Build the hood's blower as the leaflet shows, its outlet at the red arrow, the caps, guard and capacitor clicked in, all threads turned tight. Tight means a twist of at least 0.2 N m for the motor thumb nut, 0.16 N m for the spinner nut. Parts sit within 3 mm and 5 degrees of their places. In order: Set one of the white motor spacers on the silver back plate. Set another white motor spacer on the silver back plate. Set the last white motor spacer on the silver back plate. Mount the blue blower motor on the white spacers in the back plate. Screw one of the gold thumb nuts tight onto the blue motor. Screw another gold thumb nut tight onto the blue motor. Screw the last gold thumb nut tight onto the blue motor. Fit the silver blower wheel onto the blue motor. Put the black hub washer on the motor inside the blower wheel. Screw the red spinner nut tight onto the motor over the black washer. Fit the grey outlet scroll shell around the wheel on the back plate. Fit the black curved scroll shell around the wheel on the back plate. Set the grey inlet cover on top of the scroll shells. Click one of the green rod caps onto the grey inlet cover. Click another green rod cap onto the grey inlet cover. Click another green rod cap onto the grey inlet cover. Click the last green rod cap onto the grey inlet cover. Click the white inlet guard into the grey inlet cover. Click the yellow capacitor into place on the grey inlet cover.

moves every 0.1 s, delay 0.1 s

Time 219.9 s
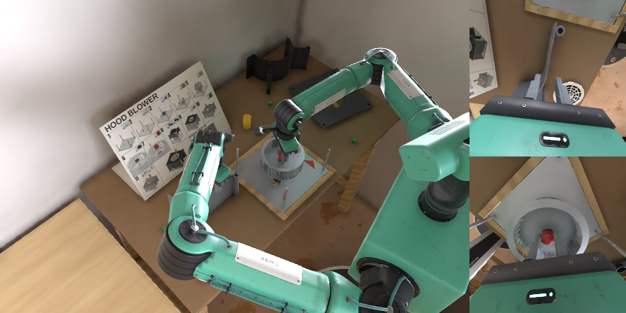C555 R541797463500600500469500595025e619740511 L483781424500600500571500430030e476696336

R501499499500522500500
R501499499500542500500
R501499499500551500500e498502499
R501499499500552500500
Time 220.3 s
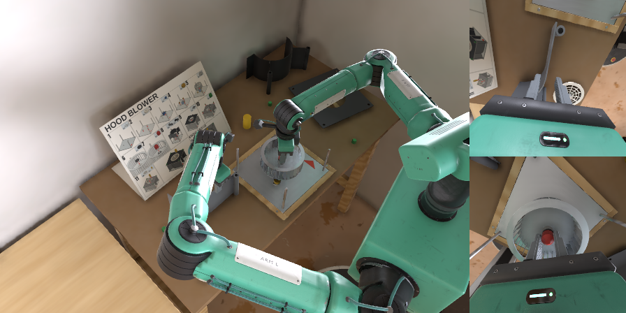C555 R541797463500600501512499599025e619742511 L483781424500600500571500430030e476696336

R501499499500552500500
R501499498499553500500
R501499498499553500500
R501499498500552500500
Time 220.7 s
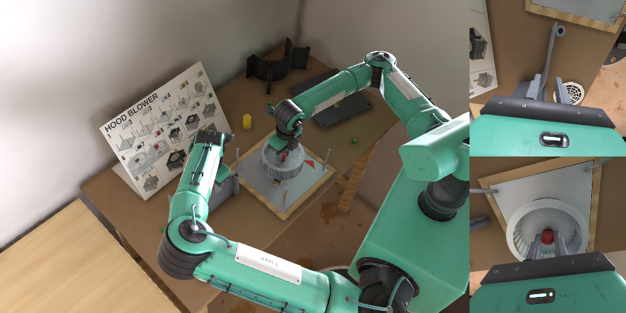C555 R541797463500600501580499561025e620743511 L483781424500600500571500430030e476696336

R500499498500552500500
R500499498499552500500
R500499498499553501500
R500499498500553500500
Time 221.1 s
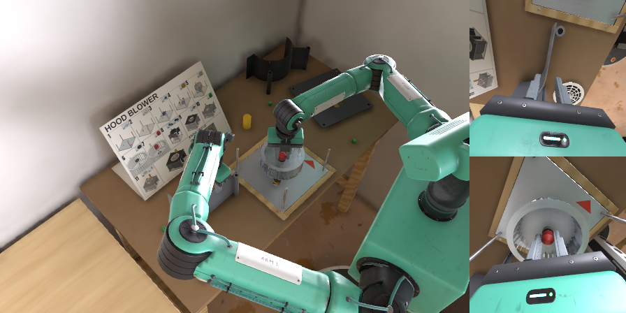C555 R541797463500600501597500476025e620747510 L483781424500600500571500430030e476696336

R500499498500552500500e499504499
R500499498500552501500
R500499498500553500500
R500499499500553500500
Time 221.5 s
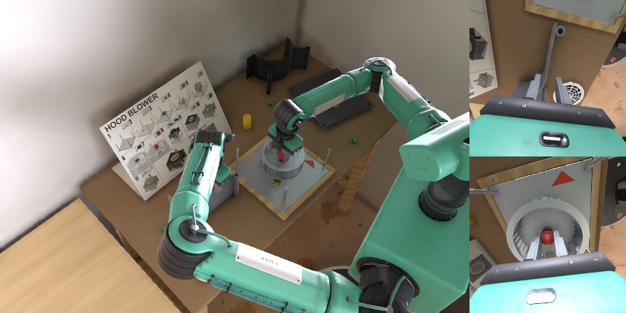C555 R541797463501600501550500413025e620749509 L483781424500600500571500430030e476696336

R500499499500552501500
R499499499500552500500
R499499499500553500500
R499498499500553501500
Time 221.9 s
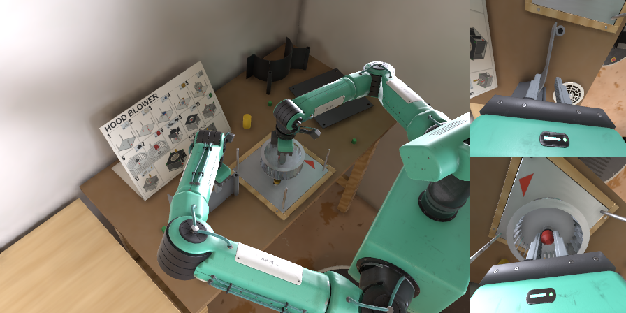C555 R541797463501600500483500401025e620752509 L483781424500600500571500430030e476696336

R499498499500552500500
R500498499500552500500e499505498
R500498499500553501500
R500498500500553500500
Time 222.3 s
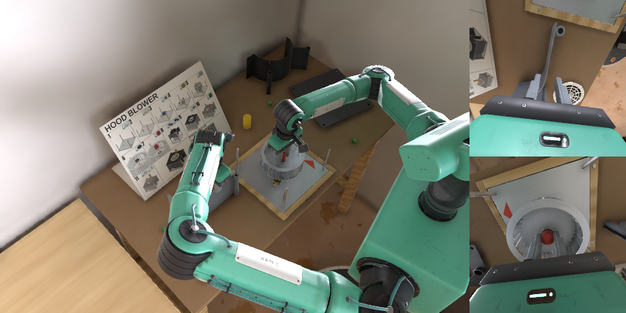C555 R541797463501600500418500443025e620755508 L483781424500600500571500430030e476696336

R500498500500552500500
R500498500501552500500
R500498500500553500500
R500498500500549500500
